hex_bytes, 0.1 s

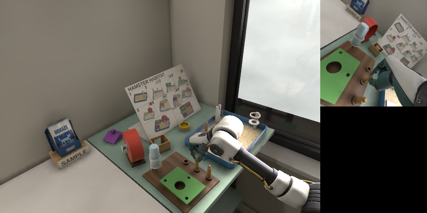R 102 608 631, -4 100 5, -67 -6 74, 0, tips 15 36 124, 16 57 125, 6 44 73, -10 40 65, -22 39 59. Base. Camera 689, -4 50 87, 100 7 0

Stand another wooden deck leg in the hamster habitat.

800800800800800800FE88018168048008008008008027F28008067F180280D7F7800800800
